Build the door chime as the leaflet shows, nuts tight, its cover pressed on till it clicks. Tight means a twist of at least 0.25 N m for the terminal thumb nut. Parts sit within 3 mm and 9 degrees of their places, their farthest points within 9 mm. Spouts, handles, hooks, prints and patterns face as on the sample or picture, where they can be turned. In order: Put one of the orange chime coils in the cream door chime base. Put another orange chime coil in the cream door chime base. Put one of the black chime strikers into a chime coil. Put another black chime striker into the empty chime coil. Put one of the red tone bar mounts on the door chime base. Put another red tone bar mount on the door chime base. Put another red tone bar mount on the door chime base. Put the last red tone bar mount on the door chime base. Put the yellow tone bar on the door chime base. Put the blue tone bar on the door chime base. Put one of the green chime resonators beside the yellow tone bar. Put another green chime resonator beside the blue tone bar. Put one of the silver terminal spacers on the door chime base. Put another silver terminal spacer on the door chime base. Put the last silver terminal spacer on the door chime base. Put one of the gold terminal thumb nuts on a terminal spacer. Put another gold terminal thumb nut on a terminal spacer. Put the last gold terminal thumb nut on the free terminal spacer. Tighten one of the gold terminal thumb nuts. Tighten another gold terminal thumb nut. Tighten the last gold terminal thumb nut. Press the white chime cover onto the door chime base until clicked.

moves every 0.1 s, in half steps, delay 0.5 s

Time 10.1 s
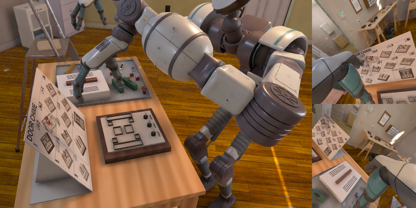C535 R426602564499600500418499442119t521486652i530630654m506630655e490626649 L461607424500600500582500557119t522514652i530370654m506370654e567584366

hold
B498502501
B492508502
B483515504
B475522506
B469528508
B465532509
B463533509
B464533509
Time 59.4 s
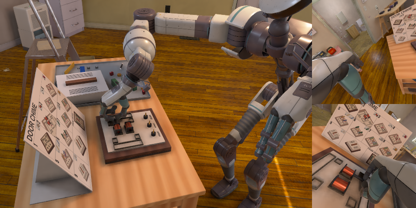C535 R463669464499600499405499470000t524546634i527570636m508554593e491605589 L580607370500600500573500569119t522514652i530370654m506370654e701592351

Rm500500496
Rm500500496
Ri501496498m500500496
hold
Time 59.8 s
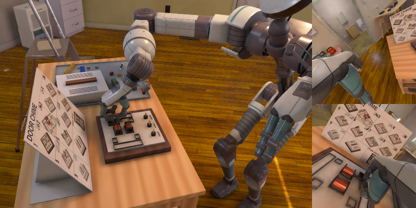C535 R463669464499600499405499470000t524545633i528569635m508554591e491605589 L580607370500600500573500569119t522514652i530370654m506370654e701592351

R500500496m500500497
R503500488
R506500481m500501497e493492479
R509500475e491494473
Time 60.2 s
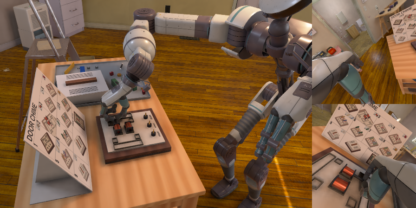C535 R463669464499600499405499470000t524546633i527569636m509554586e491605589 L580607370500600500573500569119t522514652i530370654m506370654e701592351

R507496473
R507498477
R506500481
R506500485
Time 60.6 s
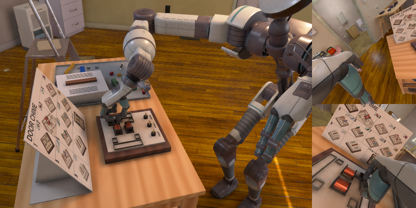C535 R464669463499600499405499470000t524546633i528569636m509554582e491605588 L580606370500600500573500569119t522514652i530370654m506370654e701592351

R503500490
R501500494
R500500498
hold
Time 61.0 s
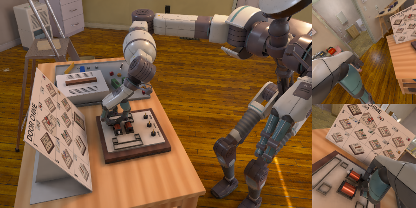C535 R465669458499600500405499470000t524546633i528569636m509555581e489604583 L580607370500600500573500569119t522514652i530370654m506370654e701592351

hold
Rt500502499i500498499
Rt499500500i500499500
Rt500499500i500501500
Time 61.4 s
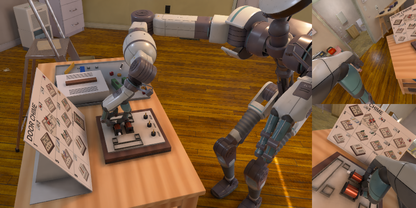C535 R466669456499600499405499470000t524546633i528569636m509555581e488604581 L580607370500600500573500569119t522514652i530370654m506370654e701592351

hold
Rt500498500i500502500
Rt500498500i500502500
Rt500495500i499506500m500500501
Rt500497500m500499506
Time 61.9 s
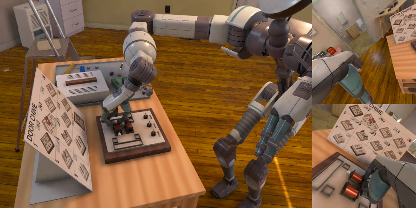C535 R466669456499600499405499470000t524546633i527569636m509555581e488604581 L580607370500600500573500569119t522514652i530370654m506370654e701592351

Rm500499509
Rm500499509
Rm500500506
hold
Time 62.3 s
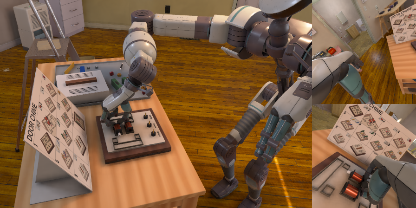C535 R466669456499600499405499470000t524544634i527571636m509555581e488604581 L580607370500600500573500569119t522514652i530370654m506370654e701592351

Rm500501502
hold
hold
R500498502t501498500i500501500
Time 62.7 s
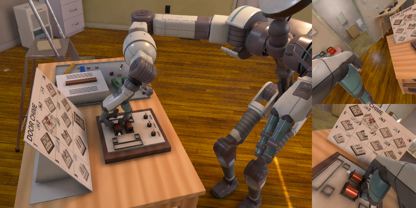C535 R466669456499600499405499470004t524541634i526576636m509554588e488604581 L580607370500600500573500569119t522514652i530370654m506370654e701592351

R500494504
R499482512
R497472522500502500500
R496474548500504500500
R495482574500506500500e522486567
R494488594500506498500e532488587
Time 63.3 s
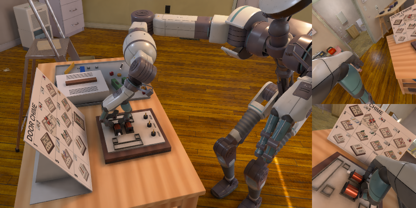C535 R466669456499600499405499470004t524541634i526576636m509555592e488604581 L580607370500600500573500569119t522514652i530370654m506370654e701592351

R495490604500508498500e539490593
R495494608500508500500
R495496608502508500500
R493496608502508500500
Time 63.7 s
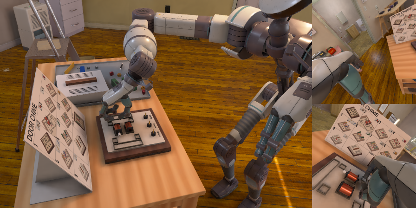C535 R465664461499600499404499471007t524539634i526577636m509555593e490603586 L580607370500600500573500569119t522514652i530370654m506370654e701592351

R495498608500508498500
R493498608500508498500
R493498606500508500500
R493498606502508500500
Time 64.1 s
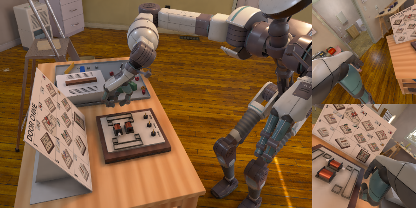C535 R464662479500600499403499475007t524539634i526577636m509555593e498601606 L580607370500600500573500569119t522514652i530370654m506370654e701593351

R495500608502508500500
R495500608500508500500
R493500608500508500500
R493500608500508498500
